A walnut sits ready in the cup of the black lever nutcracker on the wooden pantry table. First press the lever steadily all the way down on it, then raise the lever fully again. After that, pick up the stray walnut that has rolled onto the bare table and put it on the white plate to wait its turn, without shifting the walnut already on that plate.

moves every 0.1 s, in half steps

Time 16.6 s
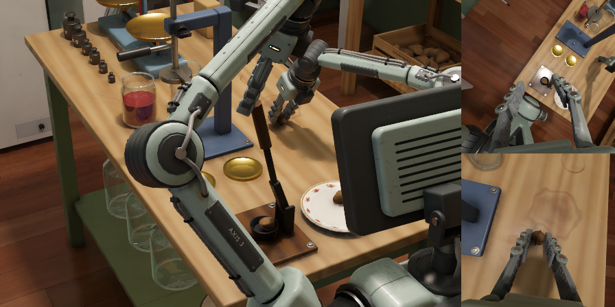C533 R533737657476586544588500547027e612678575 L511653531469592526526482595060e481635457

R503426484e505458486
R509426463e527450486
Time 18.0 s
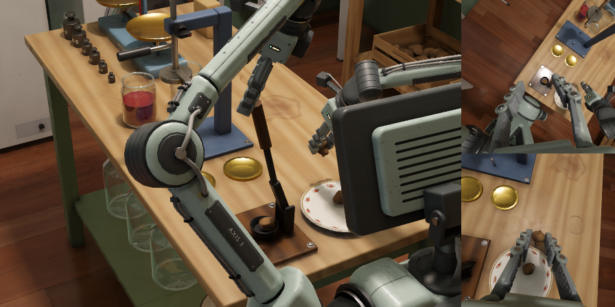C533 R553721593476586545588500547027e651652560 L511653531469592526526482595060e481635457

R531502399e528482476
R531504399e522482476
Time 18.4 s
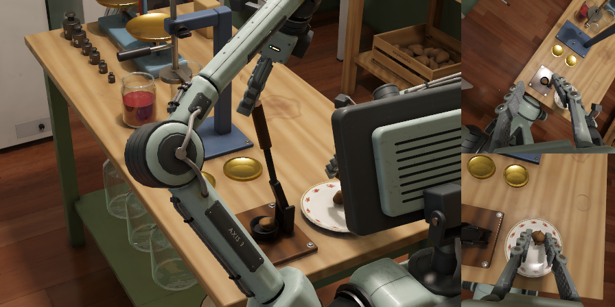C533 R560721571476586545588500547027e656648554 L511653531469592526526482595060e481635457

R519532432
R511540457
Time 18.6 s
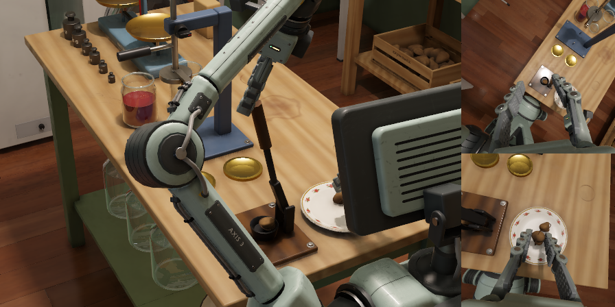C533 R562723565476586545588500547027e656647553 L511653531469592526526482595060e481635457

R505540482
R502528496
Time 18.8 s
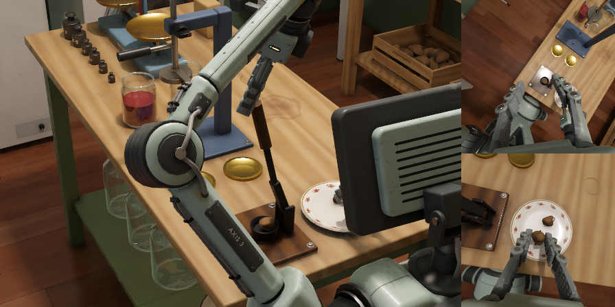C533 R562729561476586544588500547027e655648554 L511653531469592526526482595060e481635457

hold
R500502500
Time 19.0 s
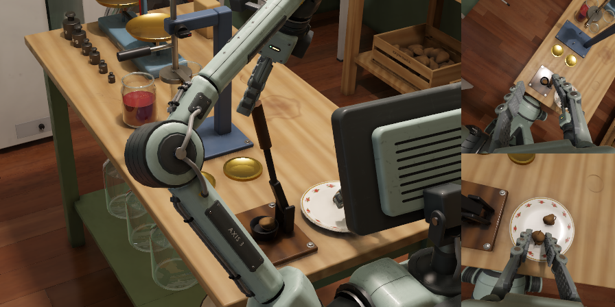C533 R563730561476587544588500547027e654648555 L511653531469592526526482595060e481635457

hold
R500500500
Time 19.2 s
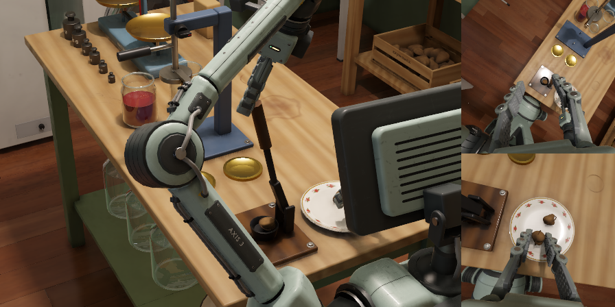C533 R563730561476587544588500547027e654648555 L511653531469592526526482595060e481635457

R500508500
R500520500
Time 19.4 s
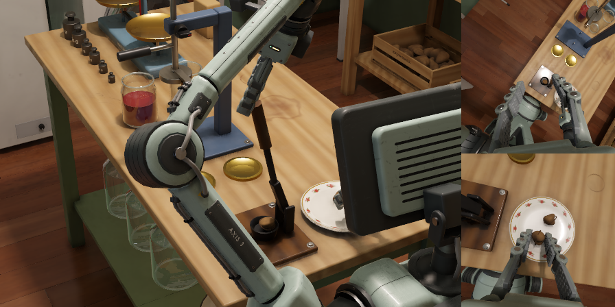C533 R563732561476587544588500547027e654648555 L511653531469592526526482595060e481635457

R500530500
R500530498e486502507
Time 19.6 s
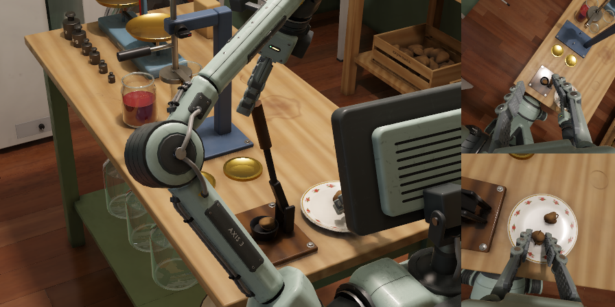C533 R563735561477587544588500547027e653649556 L511653531469592526526482595060e481635457

R500524498e490500505
R500516500
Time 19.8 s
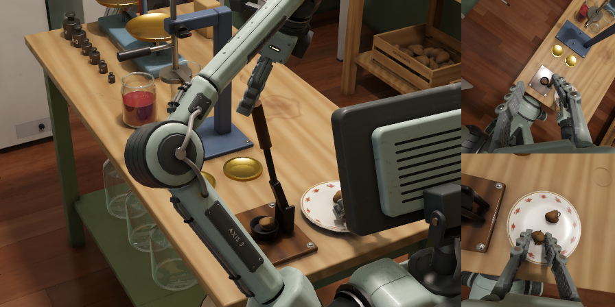C533 R563738561476587544588500547027e651649557 L511653531469592526526482595060e481635457

R500510500
R500504500
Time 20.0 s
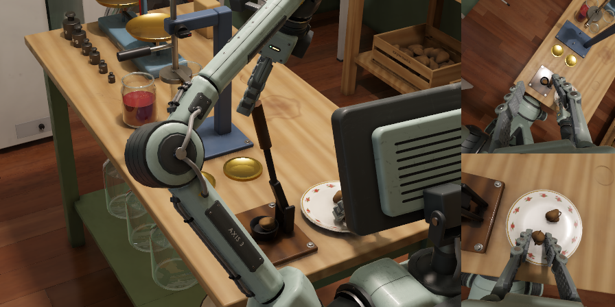C533 R562738561476587544588500547027e651649557 L511653531469592526526482595060e481635457

hold
hold
R500500500500500500523
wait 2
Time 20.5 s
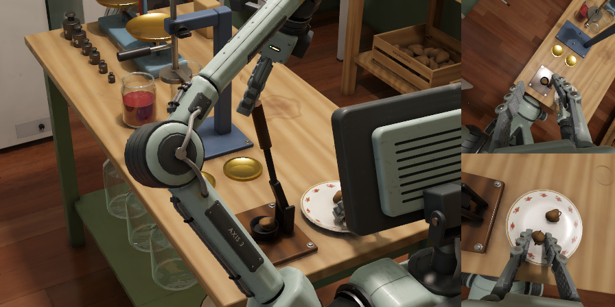C533 R563738561476587544588500547027e651650557 L511653531469592526526482595060e481635457

hold
hold
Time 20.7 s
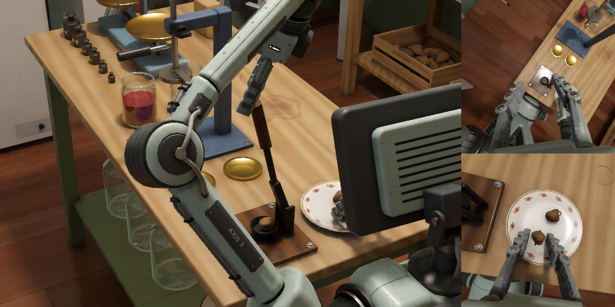C533 R563738561476587544588500547042e651650557 L511653531469592526526482595060e481635457

hold
hold
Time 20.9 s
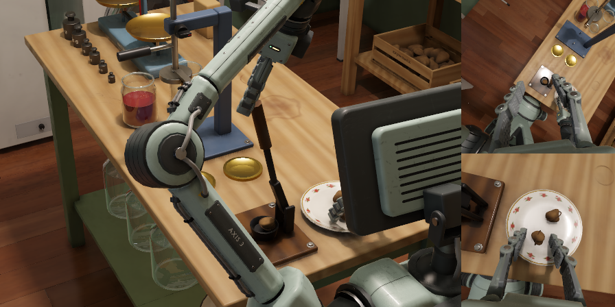C533 R563738561476587544588500547051e651650557 L511653531469592526526482595060e481635457

hold
R500492498
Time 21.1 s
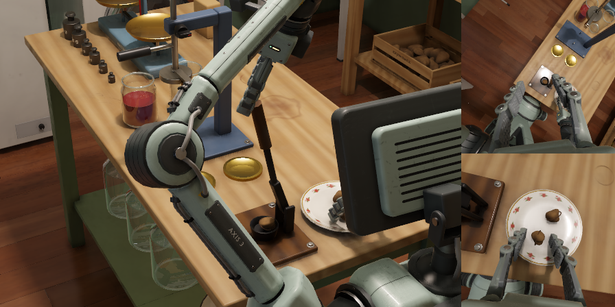C533 R563738561476587544588500547051e651650557 L511653531469592526526482595060e481635457

R504476494
R507456489
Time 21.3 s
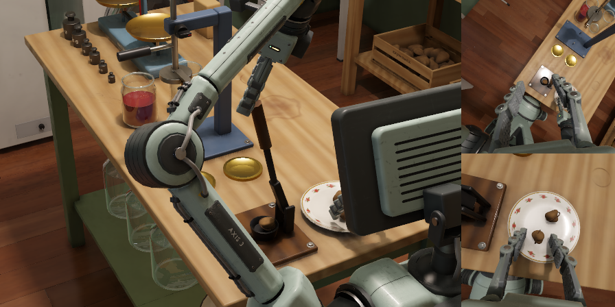C533 R563735560476587544588500547051e652649556 L511653531469592526526482595060e481635457

R509438485
R509426483
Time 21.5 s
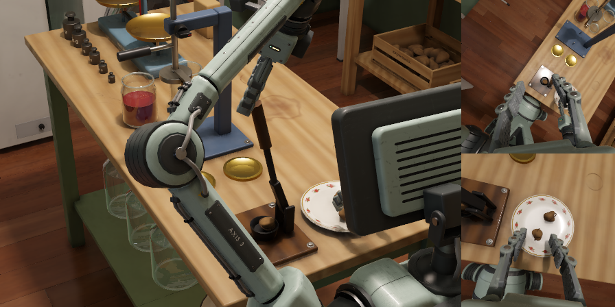C533 R564727558476587544588500547051e656648554 L511653531469592526526482595060e481635457

R509424483
R507434485e523504490
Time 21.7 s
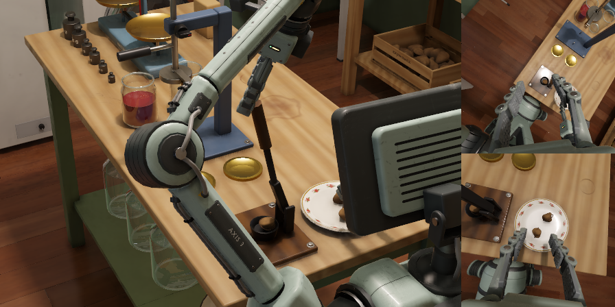C533 R565719557476586544588500547051e659646551 L511653531469592526526482595060e481635457

R505450490e516506497
R504470494e510498495
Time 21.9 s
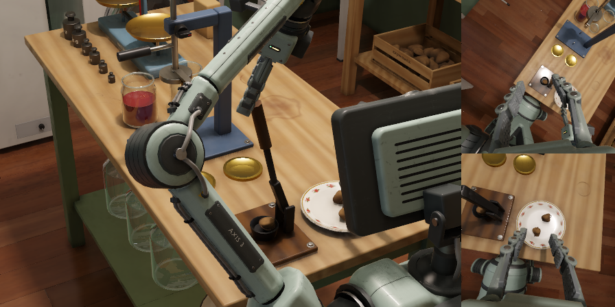C533 R566714556476587544588500547051e661647550 L511653531469592526526482595060e481635457

R502486498
hold
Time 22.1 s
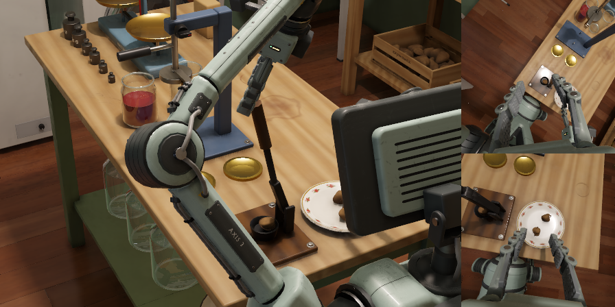C533 R566713555476587544588500547051e662647550 L511653531469592526526482595060e481635457

hold
R500500500
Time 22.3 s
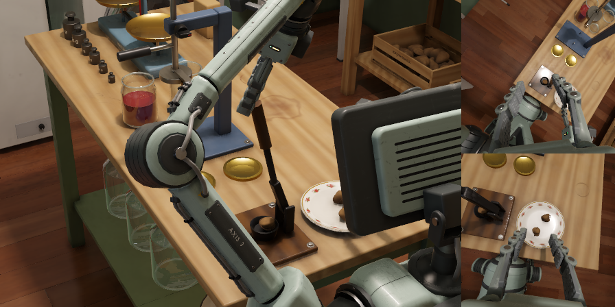C533 R566713555476587544588500547051e662647550 L511653531469592526526482595060e481635457

hold
hold
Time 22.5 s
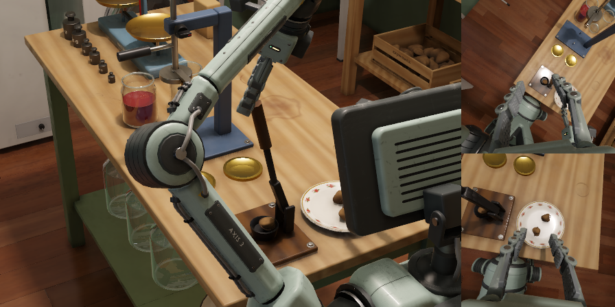C533 R566713555476587544588500547051e662647550 L511653531469592526526482595060e481635457

hold
hold
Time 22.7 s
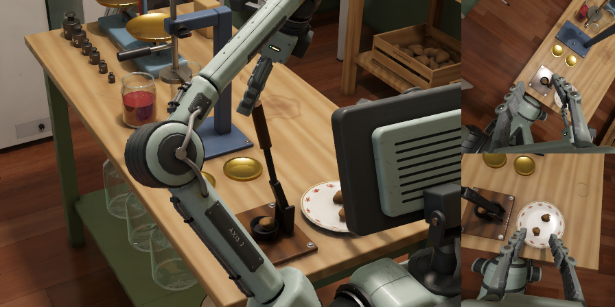C533 R566713555476587544588500547051e662647550 L511653531469592526526482595060e481635457

hold
hold
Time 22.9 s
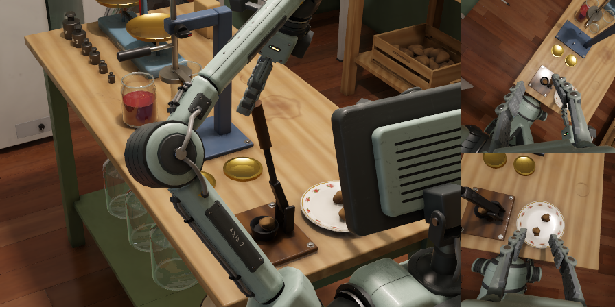C533 R566713555476587544588500547051e662647550 L511653531469592526526482595060e481635457

hold
hold
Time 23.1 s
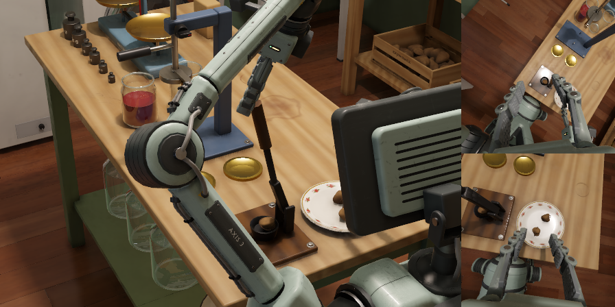C533 R566713555476587544588500547051e662647550 L511653531469592526526482595060e481635457

hold
hold
